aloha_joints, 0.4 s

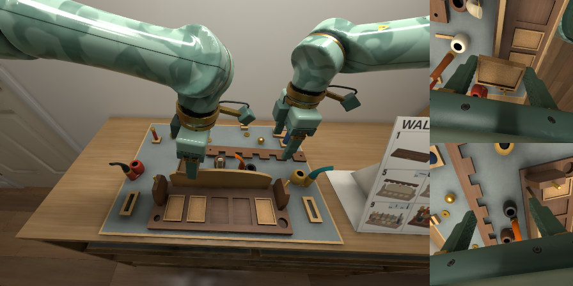R joints 134 36 -118 109 -94 90 -53, 480 -164 167, -1 0 -100, -100 0 1, 78. L joints 130 18 -104 113 142 -99 25, 408 53 175, 2 12 -99, -100 10 0, 68. Torso joints 232. Base. Camera 193 2 465, 68 2 -73, 3 -100 0
[2.262, 0.312, -1.814, 1.980, 2.470, -1.735, 0.435, 0.61, 2.347, 0.632, -2.057, 1.909, -1.640, 1.564, -0.917, 0.71, 0.232, 0.000, 0.000, 0.000]

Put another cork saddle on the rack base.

[2.243, 0.071, -1.811, 1.978, 2.416, -1.587, 0.647, 0.56, 2.340, 0.628, -2.062, 1.897, -1.650, 1.558, -0.922, 0.71, 0.232, 0.000, 0.000, 0.000]
